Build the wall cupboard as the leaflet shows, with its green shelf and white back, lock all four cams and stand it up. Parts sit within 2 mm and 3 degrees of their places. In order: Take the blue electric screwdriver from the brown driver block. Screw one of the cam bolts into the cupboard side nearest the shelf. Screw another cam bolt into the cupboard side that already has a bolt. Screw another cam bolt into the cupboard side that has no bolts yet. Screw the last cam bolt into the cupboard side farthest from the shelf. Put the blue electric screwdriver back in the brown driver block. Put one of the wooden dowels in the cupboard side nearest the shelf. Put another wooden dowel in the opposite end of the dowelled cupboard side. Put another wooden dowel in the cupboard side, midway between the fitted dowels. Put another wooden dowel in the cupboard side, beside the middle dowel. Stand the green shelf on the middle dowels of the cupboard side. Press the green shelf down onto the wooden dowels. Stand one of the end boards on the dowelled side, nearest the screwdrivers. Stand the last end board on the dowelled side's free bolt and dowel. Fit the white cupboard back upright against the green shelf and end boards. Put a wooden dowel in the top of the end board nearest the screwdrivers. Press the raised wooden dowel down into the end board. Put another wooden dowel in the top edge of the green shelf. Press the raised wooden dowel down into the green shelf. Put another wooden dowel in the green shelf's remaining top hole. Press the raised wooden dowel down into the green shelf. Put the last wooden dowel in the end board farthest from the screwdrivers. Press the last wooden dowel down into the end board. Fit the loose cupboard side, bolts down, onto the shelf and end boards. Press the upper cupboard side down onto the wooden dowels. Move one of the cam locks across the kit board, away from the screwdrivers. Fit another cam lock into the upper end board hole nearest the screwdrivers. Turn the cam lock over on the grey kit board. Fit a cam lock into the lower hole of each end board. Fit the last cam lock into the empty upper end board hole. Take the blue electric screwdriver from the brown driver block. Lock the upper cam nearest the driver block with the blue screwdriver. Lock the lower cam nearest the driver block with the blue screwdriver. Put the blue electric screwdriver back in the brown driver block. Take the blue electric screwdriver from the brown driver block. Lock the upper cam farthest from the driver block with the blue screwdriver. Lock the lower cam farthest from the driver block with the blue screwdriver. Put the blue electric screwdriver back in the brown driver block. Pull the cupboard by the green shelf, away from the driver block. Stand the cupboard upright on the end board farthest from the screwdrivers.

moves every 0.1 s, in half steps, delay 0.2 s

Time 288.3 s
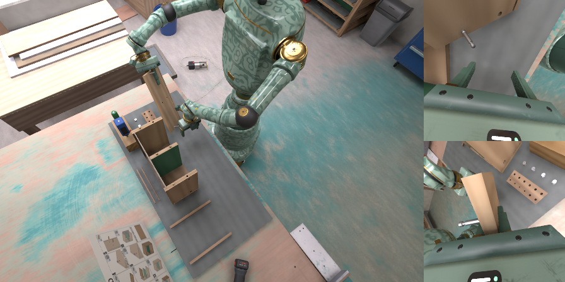C563 R443729440533580450407537498016e454695535 L482775400492600499580507560080e546694373

R508468467498448532500 L485454515503466550500
R510472467498448532500 L483454519505466550500
R510474469498448530500 L481454521507468552500
R510474469500446528500 L483456523511470553500
R508476471502444526500 L483458523515474553500
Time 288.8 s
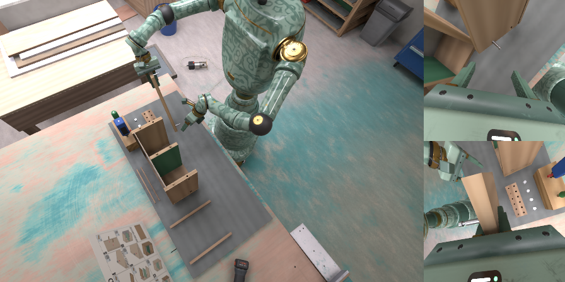C563 R445721432526590465412507454016e453688520 L479762402452587493549533581080e558693363

R508476469502444526500 L485458525519474553500
R510476471501444524500 L485456525519476553465
R508476471503444524500 L487456525519478555500
R506474472505444524500 L489456525522482557500
R506472472507444522500 L489456525525486557500e536556530
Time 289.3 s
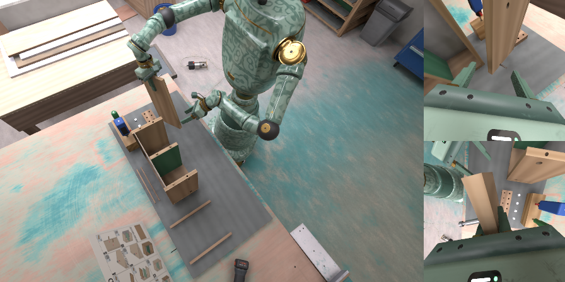C563 R447716424518596480446492416016e455681504 L475751408420558489512534593062e570706365

R508470471509444517500 L490454527527488556500e530550532
R506470474509444517500 L488456527527490556500
R505470476509446517500 L488458527525492553500
R503474480507458514500 L491468521519494541500
R503480486505472510500 L495478514512494529500
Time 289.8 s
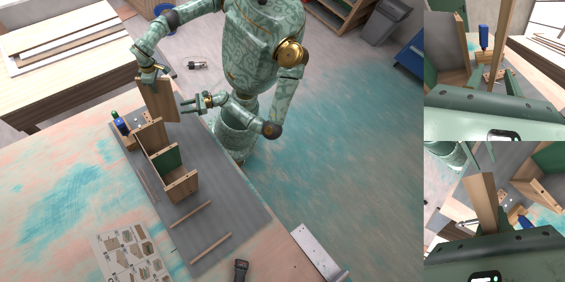C563 R448711417508600494492495400016e461673489 L472741414403521487490513599045e578720373

R502488494502486506500 L496490508507496518500
hold
hold
L502500502
hold
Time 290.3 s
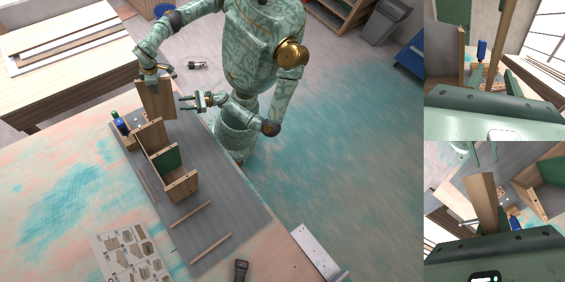C563 R448707414500600500515499401016e466670482 L470736417401500484484500599045e580727380

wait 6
L490498499
L478498497e480492495
R502496502 L464498494500502498500e468490498
L451498491e462492502
L445496489e458492507
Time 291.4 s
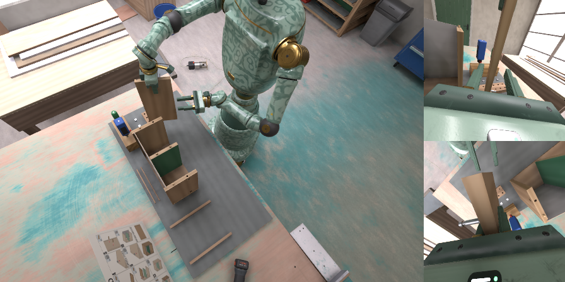C563 R448707414500600499515499401016e466670482 L467736417401500484484500599045e578727380

L445498491e457492511
L445498493e457492513
L449498493e459492513
L460498494e469492510
L474498496e478494507
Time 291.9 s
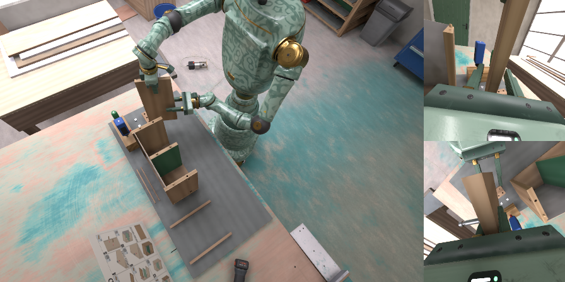C563 R448707414500600499515499401016e465670483 L453736414401500485485500599045e567725382

L488500499e488498503
hold
hold
hold
hold
L502498502500500500460
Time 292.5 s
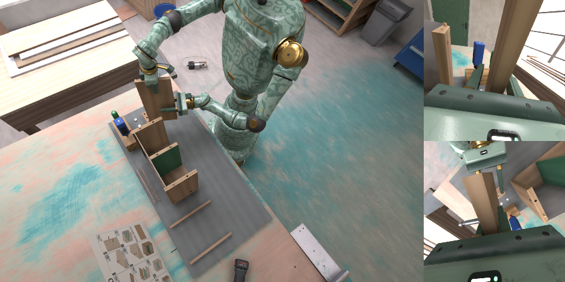C563 R448707414500600499515499401016e465670483 L447736413401501485485500599045e562724384

L502498502500500500460
L502498502500500500460
L502500500498500500484
hold
hold
hold
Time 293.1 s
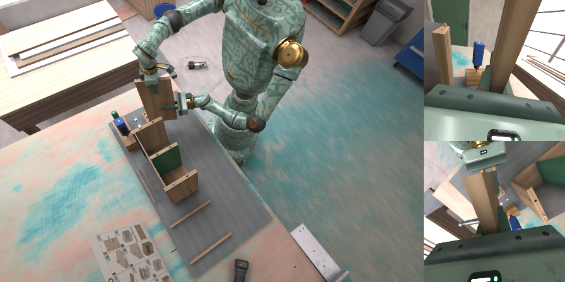C563 R448707414500600499515499401016e465670483 L448736413401501485485501599015e562724384

hold
R500496502500500500524
hold
R502498502
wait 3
R502488502 L500494502500500502500
R502468502
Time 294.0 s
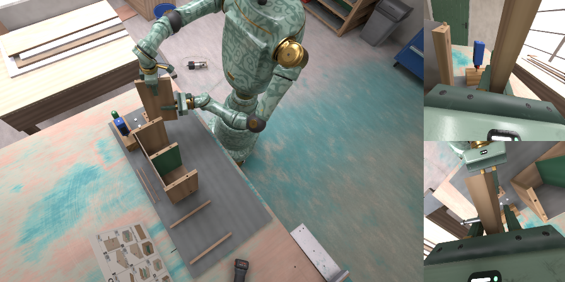C563 R448707414501600499515499401040e465670483 L448737413401501485485501599016e562724384

R500444500
R500424500
R502416500498504500500 L506498496
R504422500496512498500 L513500489
R504440496492524494500 L525502478
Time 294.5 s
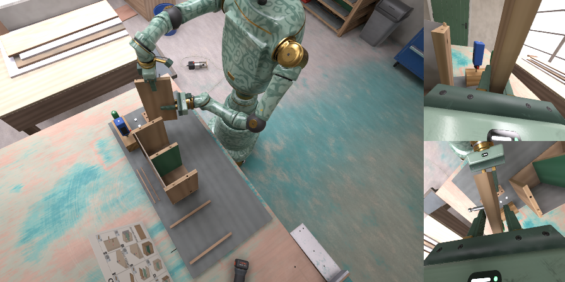C563 R448697414501600499515499401040e466663481 L447736413401501485485500599016e562724384

R506458492485540491500 L538504466
R506474492483550489500 L556502461496496500500e550492467
R502488494481554487500 L576492467488492497500
R502496498481554487500 L591478478480488493500
R500502506481554485500 L603470482473484490500
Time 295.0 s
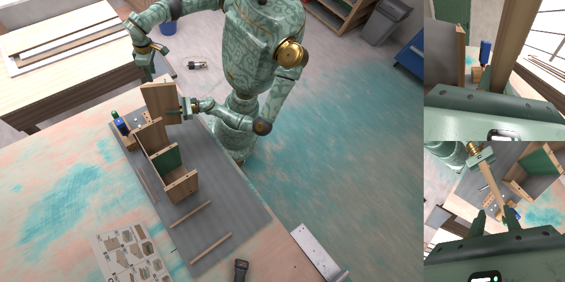C563 R449683412504599489488490401040e466654483 L455738406401501484484501599016e570723378

R499504512483554481500 L597464480467482488500e561486474
R499506514485554477500 L579460473461482486500
R497506516486552475500 L558456464455484487500
R497508518486552475500 L543452457451484485500
R497508522486552473500 L531448454447484483500
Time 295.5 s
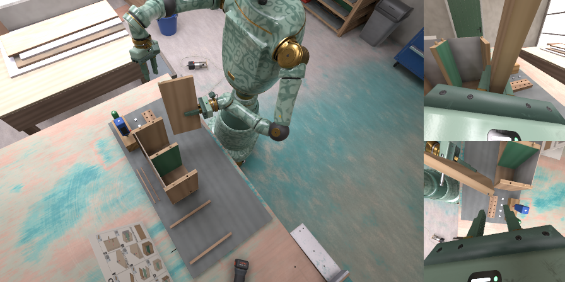C563 R448683414509595471440482422040e458659495 L479731400405506470473529592016e587719370

R497510524488550471500 L519446455445486481500e498466474
R496512526490548469500 L507442451443488479500e490460473
R497514524490546469500 L499442450443488477500e486460475
R499514522490544469500 L493442446443488477500e484458475
R499514522492542466500 L489444445442490475500
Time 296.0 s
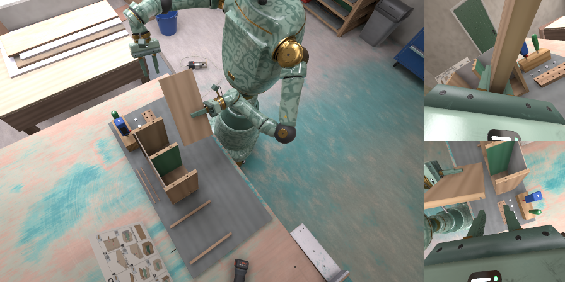C563 R447686419515588455409494460040e452666510 L486719388410505456473572563016e589711364

R499516520492542466500 L480448439444492473500
R499518520492542464500 L468454436448492473500
R499520520494540462500 L466462440457494479500
R499520520493540458500 L469470454469496486500
R503522520493540456500 L482482471482498493500e490476493
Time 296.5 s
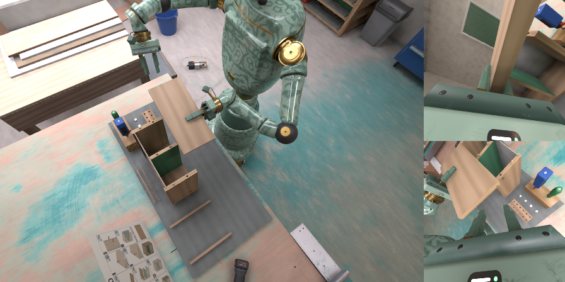C563 R447690424519579441402522498040e450673523 L482705373415501447492598516016e585699358

R503522520495540456500 L493490488
R501522520495540454500 L500496498498500500500
R501522520495538454500
R501522520495536452500 L500498504500500502500
R501522522495532450500
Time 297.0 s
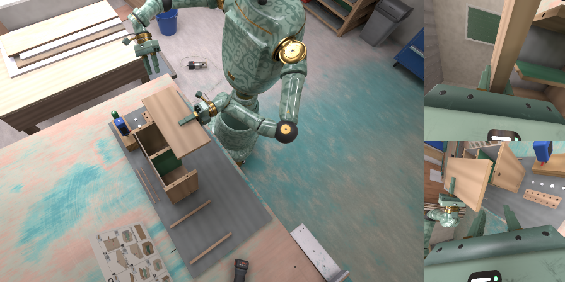C563 R447696429524567430424558529040e450680535 L477702365416499445500600499016e583694356

R503522522495530450500 L502496502
R501520522495530450500
R501518522497526458500
R501514518498520468500
R501508512499512480500
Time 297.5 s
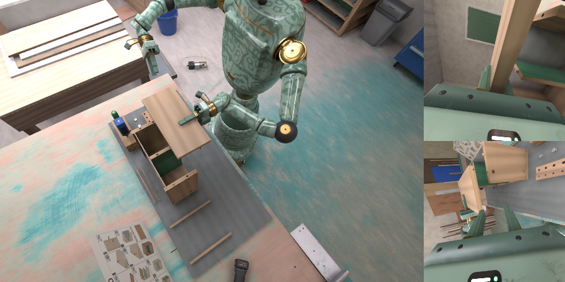C563 R447702434528552419467584543040e454687547 L477702366416499445500600499016e583694356

hold
hold
hold
L500496502500500504500 B501500500
B505502500
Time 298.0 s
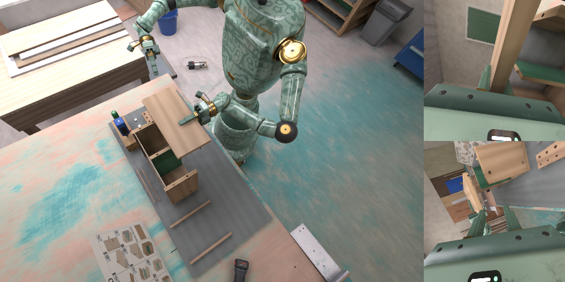C563 R447704437528547416486588545040e455689551 L477702366416499445500600499016e583694356

B510505500
B515508501
B519511501
L502498498 B522513501
B524513501
